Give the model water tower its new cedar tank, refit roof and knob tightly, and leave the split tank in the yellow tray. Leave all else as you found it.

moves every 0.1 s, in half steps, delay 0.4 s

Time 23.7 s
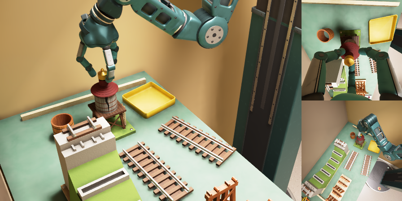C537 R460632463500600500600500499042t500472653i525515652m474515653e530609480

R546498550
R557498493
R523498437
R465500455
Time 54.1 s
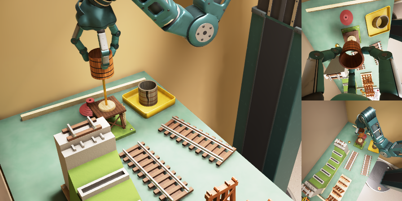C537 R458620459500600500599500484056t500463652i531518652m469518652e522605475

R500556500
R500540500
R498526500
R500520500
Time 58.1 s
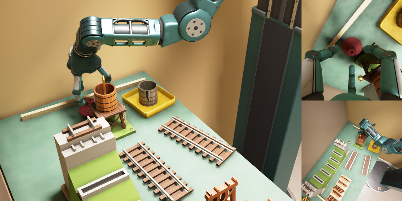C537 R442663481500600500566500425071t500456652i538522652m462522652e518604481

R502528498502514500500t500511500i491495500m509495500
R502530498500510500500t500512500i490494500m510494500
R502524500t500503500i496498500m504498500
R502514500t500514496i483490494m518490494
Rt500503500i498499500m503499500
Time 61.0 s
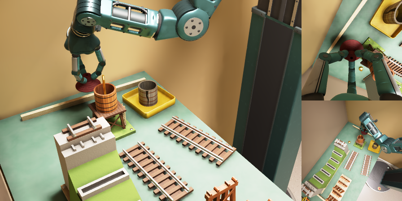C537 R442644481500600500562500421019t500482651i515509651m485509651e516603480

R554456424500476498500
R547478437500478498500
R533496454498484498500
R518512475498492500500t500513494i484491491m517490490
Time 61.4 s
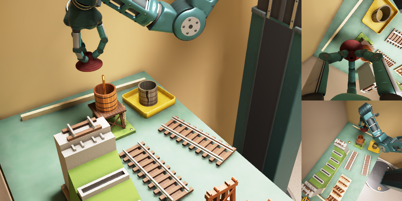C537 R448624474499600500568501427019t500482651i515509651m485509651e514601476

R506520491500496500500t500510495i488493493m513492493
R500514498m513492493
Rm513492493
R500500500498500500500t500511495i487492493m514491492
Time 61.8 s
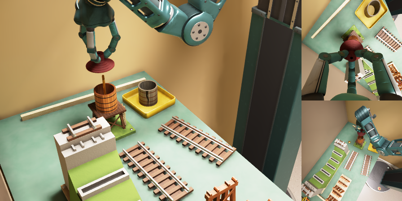C537 R457618460500600500579500438019t500482651i515509651m485509651e518602470

hold
Ri486492492m514491492
R500500500
hold
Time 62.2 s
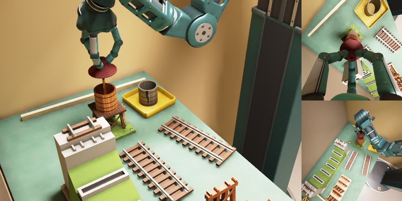C537 R458621459500600501580501440019t500481651i515509651m485509651e520603471

R500506500
R500514500
R502520500
R502524500
R500530500
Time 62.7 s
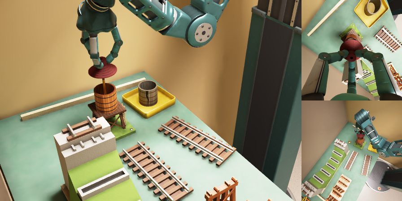C537 R458621459500600500580500440019t500481651i515509651m485509651e519603471

R500538500
R500540500
R500536500
R500528500
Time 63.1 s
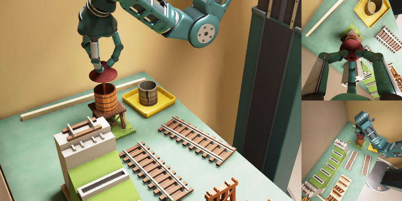C537 R458625459500600500580500440019t500481651i515509651m485509651e521604472

R500520500
R500512500
R500506500
hold
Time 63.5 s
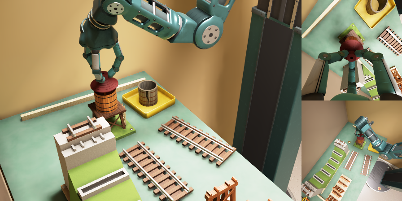C537 R458633459500600500580500440019t500481651i515509651m485509651e525606473

hold
R500500500t500506498i493496497m507495497
R500498500t500501500i499500500m501500500
Rt500499500i501500500m499500500
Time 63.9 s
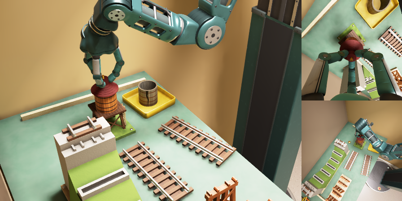C537 R458636459500600500580500440019t500481651i515509651m485509651e526607474

Rt500498500i501501500m499501500
R500498500t500498499i502501499m499501499
R500494500t500497499m498501499
R500478500t500494500i506503500m493504500
R498462498t500494501i506504501
R492448490500490500500
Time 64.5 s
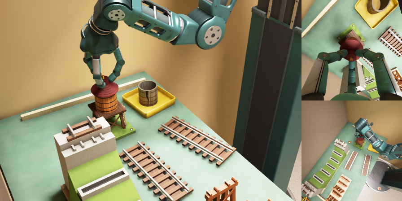C537 R458635459500600500580500440024t500479652i517510652m483510652e526607474

R483446478500480500500t500497501i503502501
R465468455500472500500m499501501
R449498435502466500500
R443516425500462500500
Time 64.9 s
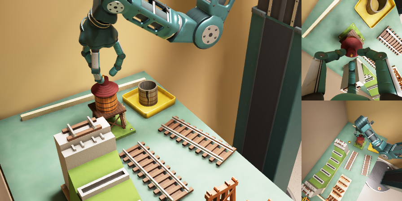C537 R458630459500600500580500440036t500473652i522513651m477513652e524606473

R443524425500462500500
R448540433500462500500
R458560443498464502500
R473582465498466502500
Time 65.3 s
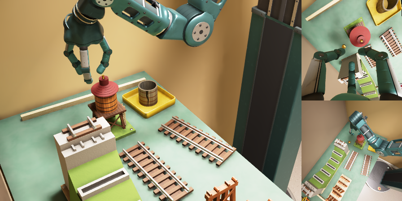C537 R450625448500600501591500459040t500471652i524514652m475514653e517601468

R486600482498468502500
R495610493498470502500
R498606498498474502500
R502594502500478502500
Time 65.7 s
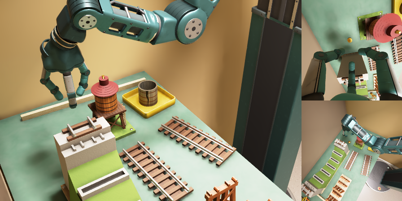C537 R440635435501600501599500486040t500471652i524514652m475514653e512597463

R502578502500482502500
R502556502500486502500
R500536500498492502500
R500518500498496500500
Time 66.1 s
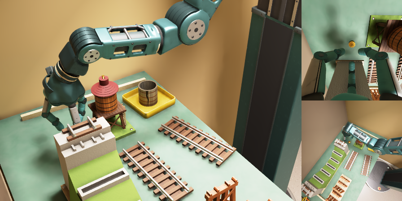C537 R438657433501600500600499507040t500471652i524514652m475514653e513599465

hold
hold
hold
R502520502
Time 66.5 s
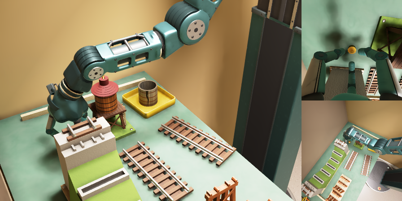C537 R438668433500600500599500516040t500471652i524514652m475514653e514599466

R502538502
R502540502
R500532500
R500520500
hold
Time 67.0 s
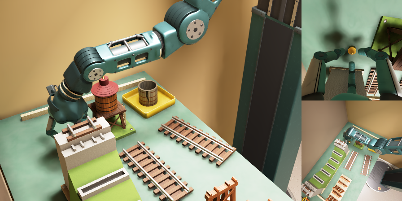C537 R438669433500600500599500516040t500471652i524514652m475514653e513599466

hold
hold
Rt500503500i498499500m503498500
Rt500505500i496498500m505497500
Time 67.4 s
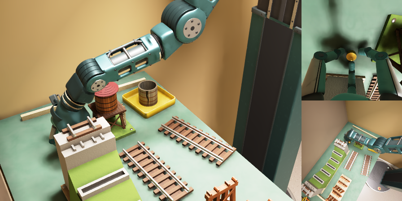C537 R439676434500600500599500516040t500471652i524514652m475514653e511597465

Rt500505500
Rt500505500i496498500m505497500
Rt500505500i496498500m505497500
Rt500504500i496498500
Rt500503499i497498499m505497498
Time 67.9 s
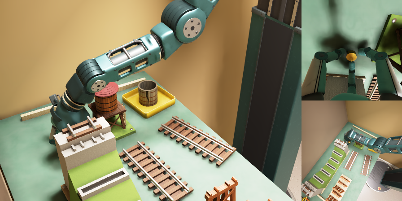C537 R439676434500600500599500516036t500474652i523513652m477513653e511597465

Rt500507496i491495495m511494494
R500498500t500509496i490494495m512493494
R500482500m511493494
R500462500t500510496i489494495m513492493
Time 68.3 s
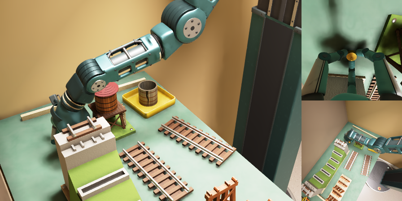C537 R439676434500600500599500516025t500479653i518511652m482510653e511597465

R500438500
R502416500t500510495i488493494m514492492
R502402502t500512495i487492493m516491491
R505400507t500513494i485491492m517490490
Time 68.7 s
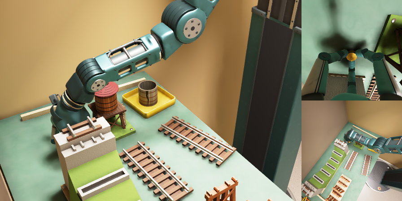C537 R439675434500600500599500516022t500480652i517510651m484509652e512598465

R512402519t500514494i484490491m518489490
R524406530500502500500
R537418545500504500500
R546428560502506498500t500513494i485491492m517490490
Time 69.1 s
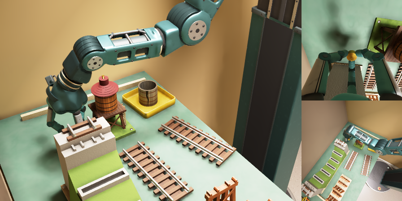C537 R439658434500600500599500516021t500481652i517510651m484509652e515600467

R552436567502510498500
R552444567500510498500t500512494i486491492m516490491
R547454562500510498500
R539466552500510498500m516491491
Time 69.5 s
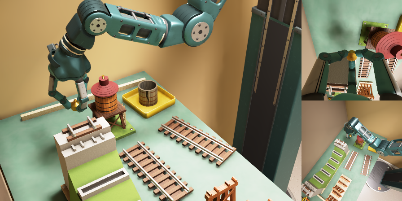C537 R443638440499600499599501515021t500481652i517510651m484509652e518602470

R527488535
R514508520m516490491
R505516507
R502514502
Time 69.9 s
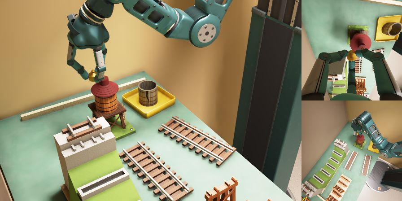C537 R454626454499600500600501508021t500481652i517510651m484509652e523606475

hold
hold
hold
R500506498
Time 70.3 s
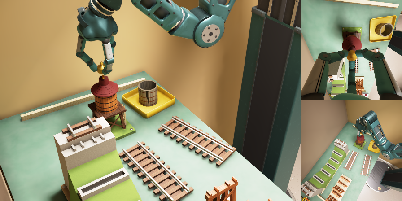C537 R458626459500600500600500505021t500481652i517510651m484509652e526607478

R500512498500502500500
R500512500
R500510500500506500500
R500508500500516500500
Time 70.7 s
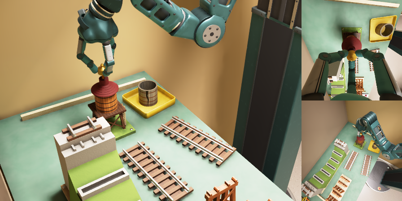C537 R458627459500600500600500505021t500481652i517510651m484509652e527608478

R500508500500530500500
R500506500500558500500
R502502500500574500500
R500500500502552500500t500514494i485491492m517489490
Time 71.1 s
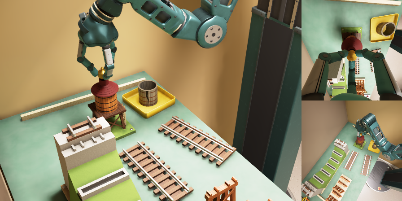C537 R458630459500600500600500501021t500481652i517510651m484509652e528608478

R500500500502520500500t500514493i485490491m518489489
R502500500500504500500i484490491m518489489
Ri484490491
Rt500511495i488493494m513491493
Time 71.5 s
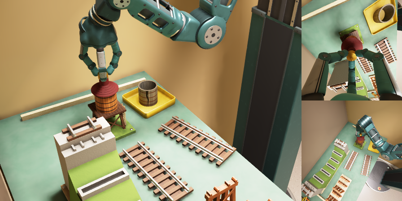C537 R458630459499600500592500461021t500481652i516509651m484509652e527607475

Rt500504498i496497498m505497498
R504502501t500499500i501500500m499500500
Rt500499500i501501500
R502502500500500498500t500499500i502501500m499501500
Rt500498500i502501500m498501500
R503502503t500494500i505503500m494504500
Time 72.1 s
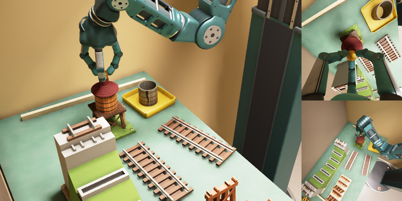C537 R458630459499600500590500457022t500480652i517510651m484509652e526607475

R521504517t500493500i505503501m493504500
R531506528i505503501m495503500
R484504517500498500500
R433502495500496500500
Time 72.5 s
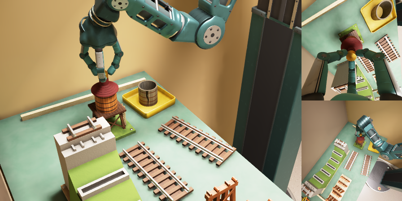C537 R458631459500600500590500457026t500478652i518511651m482511652e526607475

R459500456500496502500
R518502439500496500500
R552500489500496500500
R544498551500496502500
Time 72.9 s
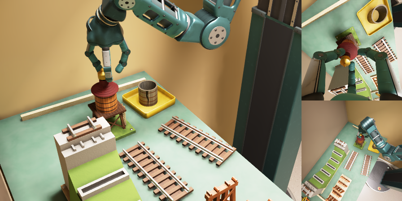C537 R461632463501600500591500458040t500471652i524514652m474515653e528608477

R486498550500496502500
R434500510500494500500t500503500
R462500459
R523502437500496500500
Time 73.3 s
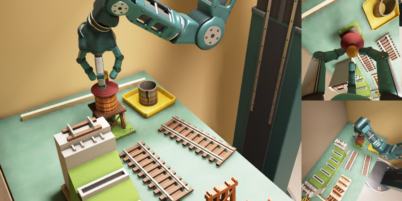C537 R460632456500600500592500461042t500471652i525515652m475514652e527607474

R554502490500496500500
R543498553500496500500
R484498552500496500500
R435500508498494500500
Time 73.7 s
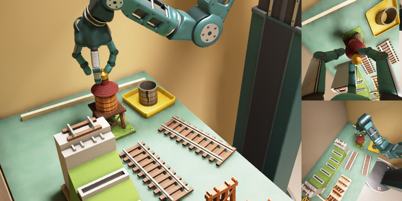C537 R455632459500600500593500464041t500471652i525514652m474515652e524606475

R463500457500494500500
R524502438502496500500
R555500492500496500500
R541498554500496502500
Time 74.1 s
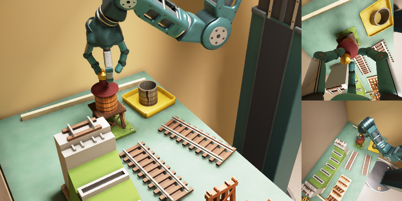C537 R460632462500600500594500467041t500471653i525514652m475514652e529608477

R480498551500496500500
R433500505498496498500
R467500456500496500500
R528502441502496500500
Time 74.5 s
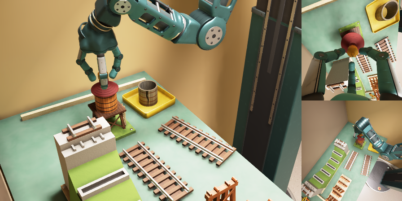C537 R460632456500600500596500471041t500471653i526515652m475514652e529608475

R555502494500494500500
R539498556
R479498548500496502500
R434500501500496500500
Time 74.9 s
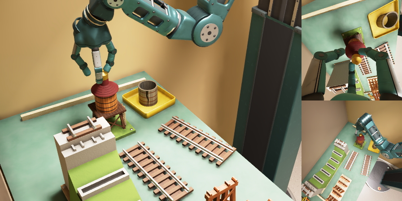C537 R455632459500600500596500474041t500471653i525514652m474515652e525606475

R469502456500494498500
R531502444
R554500498500496502500
R534498557500496502500
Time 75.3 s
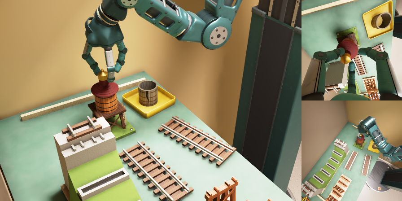C537 R460632462499600500597501477041t500471653i525514652m475514652e529609478

R477498546500496500500
R435500497500496500500
R469502454500494500500
R533502444
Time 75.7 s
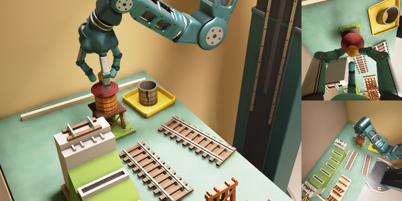C537 R460632456500600500598500481041t500472653i525515652m475514652e529608476

R557500501500496500500
R534498559498496500500
R473498547498496500500
R435502497500496498500
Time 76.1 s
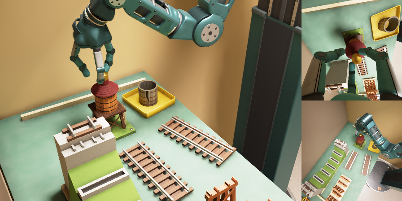C537 R455632458500600500599500484041t500471653i525514652m474515652e525607476

R474502453500494500500
R535500444
R553500502502496500500
R527498560500496500500
